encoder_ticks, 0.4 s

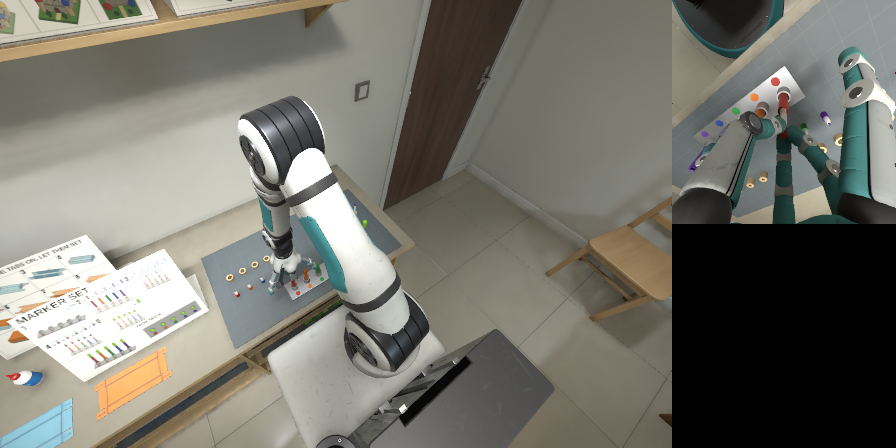R joints -9 38 127 0 15 8, 443 60 148, -1 0 -100, 100 0 -1, 3, tips 0 -10 145, 89 -29 146, 6 7 145, -6 8 146, -88 -29 145. Torso joints 862. Base. Camera 4 147 1000, 50 -33 -80, -55 -84 0
1948,2484,3496,2052,2215,2143,3,0,-10,145,89,-29,146,6,7,145,-6,8,146,-88,-29,145,862,0,0,2048

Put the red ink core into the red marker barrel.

1947,2553,3474,2055,2166,2142,0,0,5,136,88,-29,145,-2,-2,138,3,-5,136,-89,-29,145,862,0,0,2048
